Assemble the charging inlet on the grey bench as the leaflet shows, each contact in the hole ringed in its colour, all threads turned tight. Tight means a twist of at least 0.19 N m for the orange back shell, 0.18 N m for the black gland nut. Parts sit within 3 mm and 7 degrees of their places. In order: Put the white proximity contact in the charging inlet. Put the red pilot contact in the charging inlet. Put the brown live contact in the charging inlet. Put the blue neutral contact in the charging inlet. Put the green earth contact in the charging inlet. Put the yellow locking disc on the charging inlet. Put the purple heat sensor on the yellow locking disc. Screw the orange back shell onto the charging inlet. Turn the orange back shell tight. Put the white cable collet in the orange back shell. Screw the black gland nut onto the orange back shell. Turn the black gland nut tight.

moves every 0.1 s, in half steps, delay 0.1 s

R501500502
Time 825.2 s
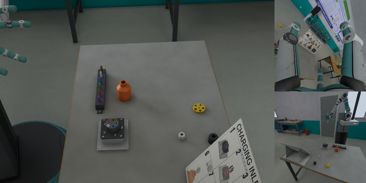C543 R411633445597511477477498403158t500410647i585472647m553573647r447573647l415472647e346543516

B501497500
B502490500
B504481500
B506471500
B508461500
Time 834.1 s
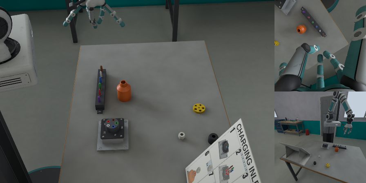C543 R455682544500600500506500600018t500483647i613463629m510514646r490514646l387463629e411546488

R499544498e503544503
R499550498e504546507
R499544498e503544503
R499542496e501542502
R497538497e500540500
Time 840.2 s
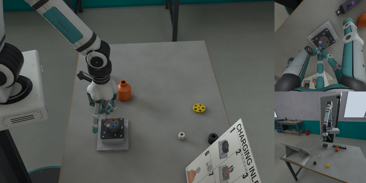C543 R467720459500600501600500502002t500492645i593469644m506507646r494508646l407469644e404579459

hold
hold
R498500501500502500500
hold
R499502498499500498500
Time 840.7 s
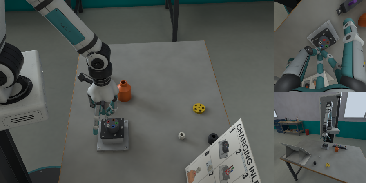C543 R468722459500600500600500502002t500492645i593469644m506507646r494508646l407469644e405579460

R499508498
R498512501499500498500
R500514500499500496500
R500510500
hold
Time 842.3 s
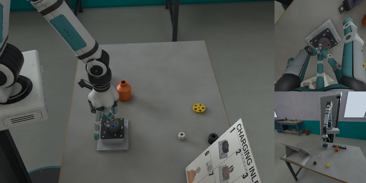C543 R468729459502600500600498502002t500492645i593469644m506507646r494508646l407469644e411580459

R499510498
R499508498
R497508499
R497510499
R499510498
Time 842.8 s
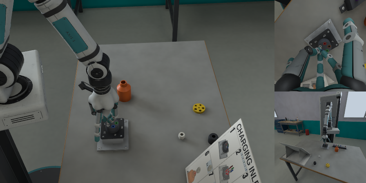C543 R468732459502600500600498502002t500492645i593469644m506507646r494508646l407469644e414581459

R499508498
R500508500
R498508501
R499498498
hold
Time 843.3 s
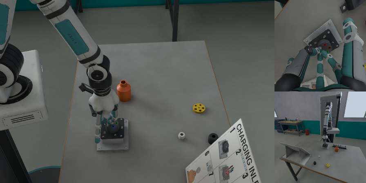C543 R468733459502600500600498502002t500492645i593469644m506507646r494508646l407469644e417582459

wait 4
Rt500516489m491488491r509487490
Rt500507496m496495496r504494496
Rt500499500m500501500r500501500
hold
Rm500501500r500501500
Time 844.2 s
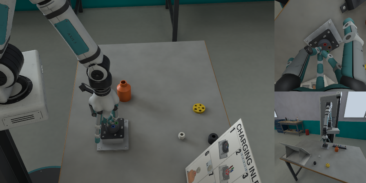C543 R468733459502600500600498502005t500490646i593469644m506508646r493509647l407469644e416582459

Rt500500499m500500499r500500499
R497488499t500498499m501501499r499501499
R498474501t500499499
R504460511501496496500t500496500i501500499m503504500r497504500l499500499
R511452528500492494500t500495501i510497493l490497493
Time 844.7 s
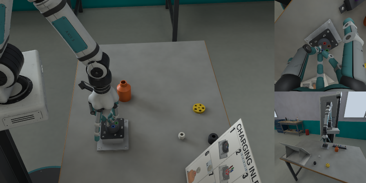C543 R468730460503600500600497502008t500489645i593469644m508510646r492510646l407469644e413581459

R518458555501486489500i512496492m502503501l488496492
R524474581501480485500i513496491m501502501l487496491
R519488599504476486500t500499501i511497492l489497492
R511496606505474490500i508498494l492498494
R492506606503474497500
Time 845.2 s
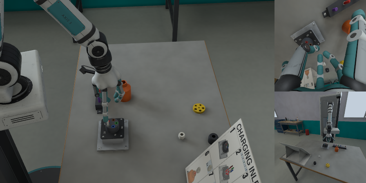C543 R473722480513599503597486519017t500484647i609465632m510513646r490513646l391465633e404579463

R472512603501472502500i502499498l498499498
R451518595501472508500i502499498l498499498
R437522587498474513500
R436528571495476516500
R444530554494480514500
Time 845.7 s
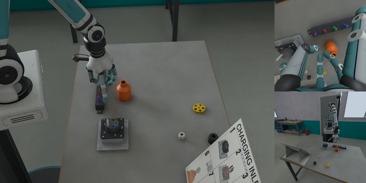C543 R462726506507600503590492542018t500483647i613463629m510513646r490513646l387463629e408580471

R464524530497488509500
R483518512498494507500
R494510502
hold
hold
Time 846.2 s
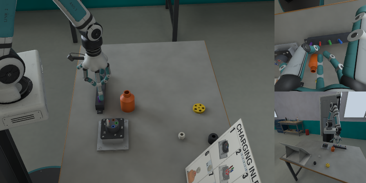C543 R455731512500600500587500550018t500483647i613463629m510513646r490513646l387463629e412583478

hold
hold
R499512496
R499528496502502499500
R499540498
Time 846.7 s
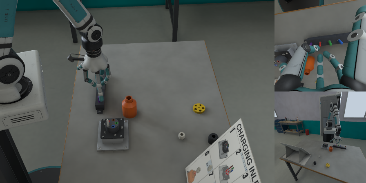C543 R455732512500600500587500550018t500483647i613463629m510513646r490513646l387463629e413583479

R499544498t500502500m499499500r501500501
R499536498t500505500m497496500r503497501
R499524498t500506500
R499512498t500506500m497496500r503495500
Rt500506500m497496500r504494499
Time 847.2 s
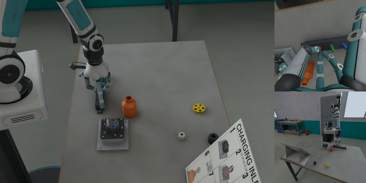C543 R455743512500600500587500549010t500489647i613463629m508510647r492511647l387463629e421587485

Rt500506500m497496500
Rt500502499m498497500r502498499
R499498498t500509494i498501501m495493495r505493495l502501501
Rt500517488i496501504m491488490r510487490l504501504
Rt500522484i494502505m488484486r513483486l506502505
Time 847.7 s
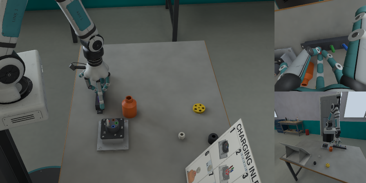C543 R455743512500600501587500549003t500492647i611464630m506508647r493509647l389464630e422588485

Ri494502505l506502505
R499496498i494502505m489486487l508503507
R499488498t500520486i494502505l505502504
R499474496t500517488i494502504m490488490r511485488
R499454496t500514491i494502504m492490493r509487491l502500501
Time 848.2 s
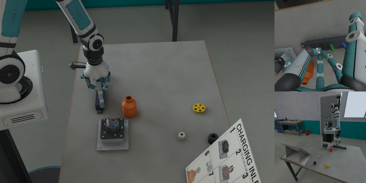C543 R455741512500600501587499549002t500493646i603466637m506507646r494509647l399467639e421587485

R500436494i494502504
R502430480500504500500i493502504
R507432462500510500500t500516489m490488490r510486489l503501502
R516442438501516502500t500518488m489487489r511484488
R523452419499520503500t500520486i496501502m488486488r513483486l503501502
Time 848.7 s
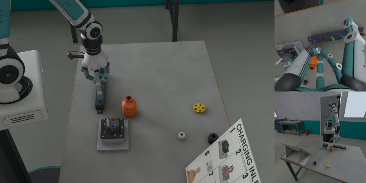C543 R456725506501600501589499545002t500493646i594469643m506507646r494508647l402468641e408581473

R528460409498524501500i496501502
R532466408498528501500
R531474406498528501500i498501501
R529480405498528501500
R522488405497528499500
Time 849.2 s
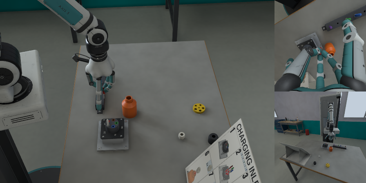C543 R464716482499600501598500522002t500493646i590471645m506507646r494508647l404468642e399578463

R516496411497526499500
R508512432498518501500
R505528456498512501500
R502540480
R500542494
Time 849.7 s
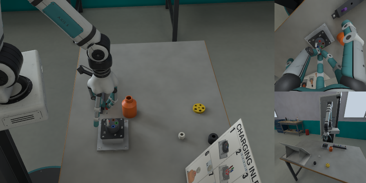C543 R468718464500600501600500505002t500493646i590471645m506507646r494508647l404468642e401578460

R499532498
R500518500
R500506500
R499502498
hold
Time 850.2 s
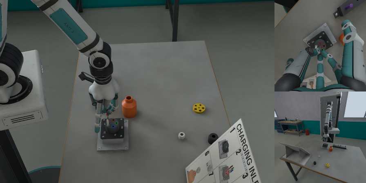C543 R468725464500600500600500504002t500493646i590471645m506507646r494508647l404468642e408580461

hold
hold
R498500501499500496500
R496502501496500493500
R494504502493500492500
R496504501494500494500m487487488r513482485
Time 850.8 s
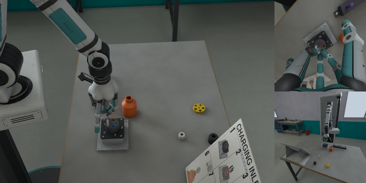C543 R468725465502600499600498504002t500493646i590471645m506507646r494508647l404468642e407579461

R498506501
R497508499
R499510498
R499510498
R499510498
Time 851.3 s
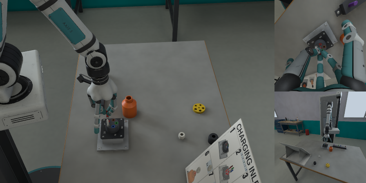C543 R467727465505600496600495505002t500493646i590471645m505507646r494508647l404468642e408580462

R499508498
R499508498
R499510498
R499510498
R499508498
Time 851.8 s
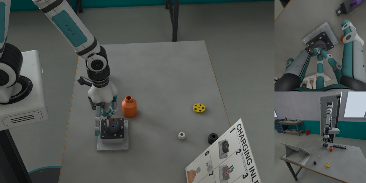C543 R467730465505600496600495505002t500493646i590471645m505507646r494508647l404468642e412581462

R499508498
R497510499
R498510501
R500508500
R499504498
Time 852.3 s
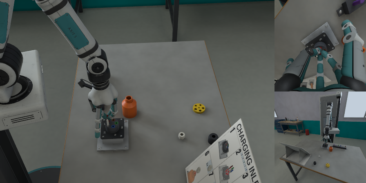C543 R467733465505600496600495505002t500493646i590471645m505507646r494508647l404468642e415581462

R499498498
hold
R499500498t500519487m488488489
hold
hold
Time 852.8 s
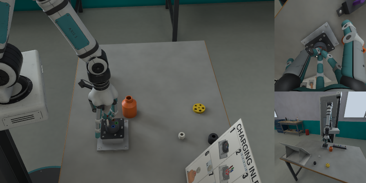C543 R467733465505600496600495505002t500493646i590471645m505507646r493508647l404468642e415582462

hold
Rt500515490m490490492r511485488
Rt500506497m496496497r505494496
Rt500499500m500501500r500501500
hold
Rm500500499r500500499
R499498498t500499499m500500499r500500499
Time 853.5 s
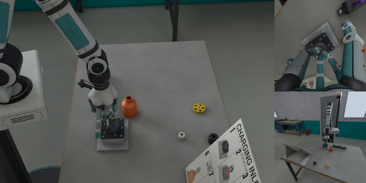C543 R467733465505600496600495505006t500491647i590471645m506509647r493510648l404468642e415581462

R499488498t500498499m501502499r499502499
R500474500499500498500m501501500r499501500
R506458511500496494500t500495500i503499499m503504500r497504500l498499499
R515450527503492489500t500494501i513496493m503504501l491497494
R530458554505486482500i513496492r499502500
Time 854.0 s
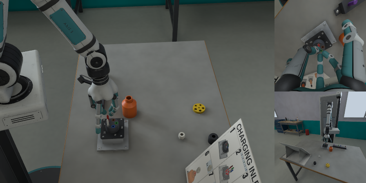C543 R469727467508600496599492507013t500487646i592470644m508511646r491512647l402468641e409580462

R546472578504480473500i511497493
R553482594506478473500i508497494l491497492
R552486603509476476500i508497493l492498493
R545490609509476482500l493498494
R534494613507478489500i504499497l493498494
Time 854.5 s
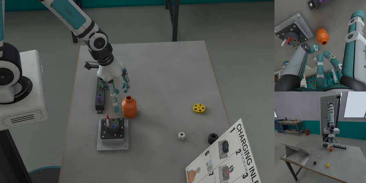C543 R481720491529595505592470524018t500483647i607465634m510514647r490514647l393465634e405579465

R517498614507478496500i506498495l496499496
R498504614506478500500i506498494l497499497
R476508610505478503500i503499497
R458512606504478507500i503499498l496499496
R443516598500478513500i502499498l497499497
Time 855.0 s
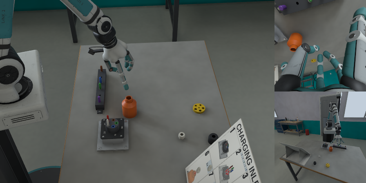C543 R482721519529595514586467539018t500483647i611464631m510514647r490514647l389464631e411582474

R432520591493476517500
R423522587488476521500i501500499
R419522582484476524500
R424526570480478523500
R435528554481482521500
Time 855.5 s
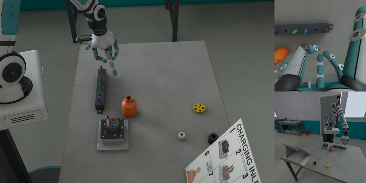C543 R462727546509599508578488561018t500483647i613463629m510514647r490514647l389464631e414586488

R460524532488488514500
R481518512494494508500
R492508502
hold
R499498498
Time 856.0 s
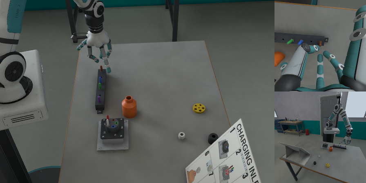C543 R454732552501600500574500567018t500483647i613463629m510514647r490514647l389464631e416591498

hold
R499500498
R499512498
R499526498
R499538498501502502500
R501542497t500502500m499499500r501498500l499499498
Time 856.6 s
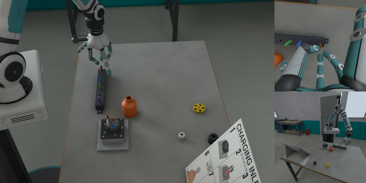C543 R454736552500600500574500567018t500483647i613463629m510514647r490514647l389464631e417592500

R499536496t500505500m497496500r503495500
R499524496t500505500
R499510498t500506500m497496500r504495500
R499502498t500506500m497496500r504495500
Rt500500499r501499499l496499496
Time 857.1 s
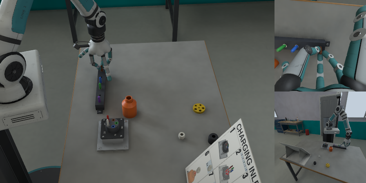C543 R454743552500600500575500566008t500489647i613463629m508510647r493509648l391464633e421596504

Rt500508494i498501502m495494495r506493494l497500497
Rt500516488i494502505m491488490r510488489l500501500
Rt500522485m489485487r512484487l503501502
Ri494502505l504501503
Rt500520487i494502505l503501503
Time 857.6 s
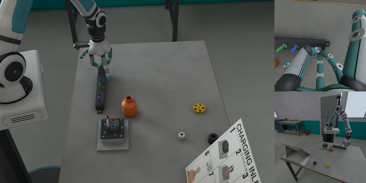C543 R454743552500600500575500566004t500490646i608465633m507508646r494508646l396466637e421597504

R499496498i494502505l502501501
R499486498i494502504l501500500
R499470496i494502504l502501501
R498446494i493502504m489485488l505502503
R499428492500502500500i493502504l506502504
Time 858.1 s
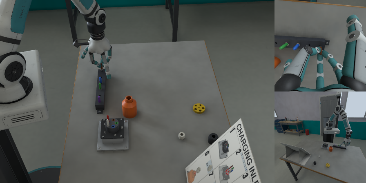C543 R454739552500600500575500566004t500490646i599468640m507509646r494508646l401468640e420595503

R504428472500508500500i493502504l506502503
R510436446500516500500i494502503l504501502
R516446419500526500500
R520454399500536500500i497501501l503501501
R521462388500540500500
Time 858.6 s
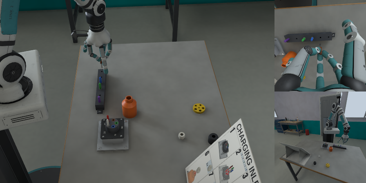C543 R457722538500600501584500554004t500490646i590471645m507508646r494508646l408470644e412585487

R522466384498544501500
R523470381498546501500
R523476381497548499500
R523482381497550499500
R525486381498552501500
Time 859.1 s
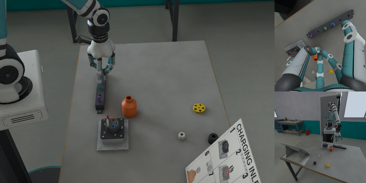C543 R464714507500600501599500514004t500490646i589471645m507508646r494508646l410471645e404579469

R528492382498554501500
R528498382498554501500
R524502385497552499500
R522508392497550499500
R515520415498540501500
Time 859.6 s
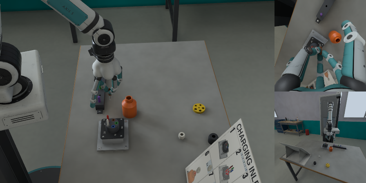C543 R471713476500600501594500466004t500490646i589471645m507508646r494508646l410471645e400578462

R509530443498526501500
R504540472497512499500
R501544491497504499500
R499534498m488485487r512486488l501500500
R500520500
